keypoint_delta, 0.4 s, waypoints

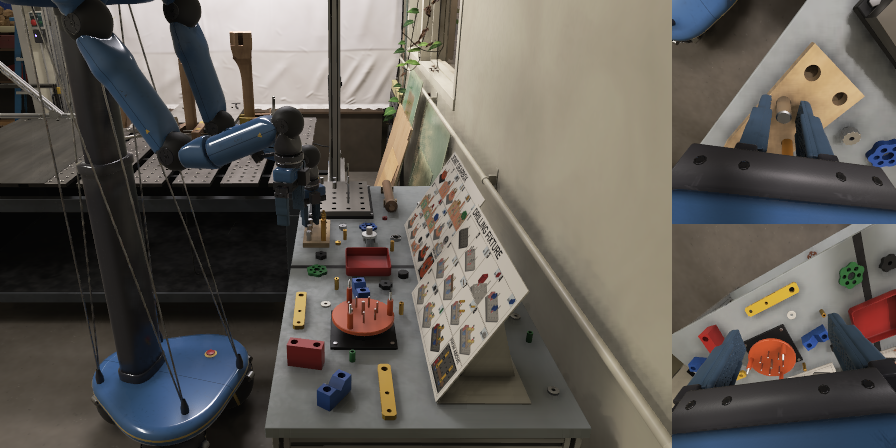R -112 541 1267, 0 100 0, 28 0 96, 94. L -87 757 1694, 0 100 0, 87 0 50, 30. Base. Camera 798, 0 41 91, 100 0 0

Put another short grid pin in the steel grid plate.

R500500500 L500501500475499485526499515
